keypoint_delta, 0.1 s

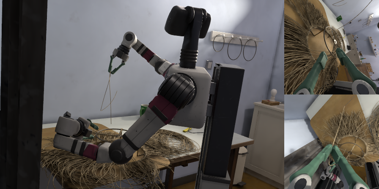R -148 208 1636, -40 90 -15, 91 38 -14, 0. L -173 432 1243, 35 36 86, 36 -90 23, 28. Camera 1355, 2 19 98, 99 -11 0

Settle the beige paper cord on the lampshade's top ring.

R502519500499500503499501502 L500500500
